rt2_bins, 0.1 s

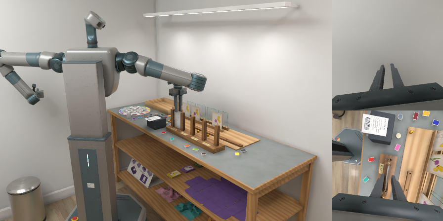R 309 -502 175, 0 0 -100, 71 -71 0, 26. L 361 652 294, 87 50 4, 50 -87 -1, 22. Base. Camera -1623 -721 774, 94 15 -30, 15 -99 -2

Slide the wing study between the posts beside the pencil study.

0 142 126 132 128 128 128 204 128 128 128 128 128 128 212 128 128 128
